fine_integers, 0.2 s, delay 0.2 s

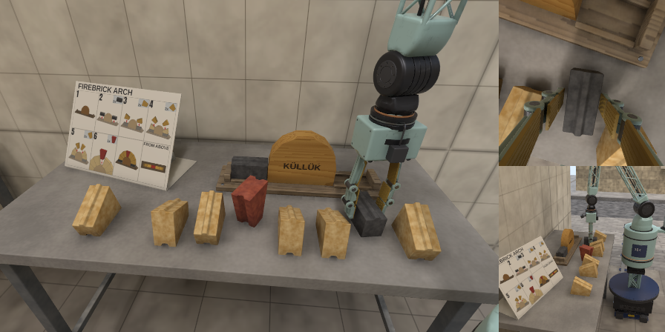R 179 -419 52, 0 0 -100, -98 -19 0, 70. Camera 432 148 514, 8 -84 -53, -100 -9 0
17899,-41912,5195,-24221,19991,103,6977

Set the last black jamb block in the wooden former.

17895,-41951,4238,-24234,20025,39,3858
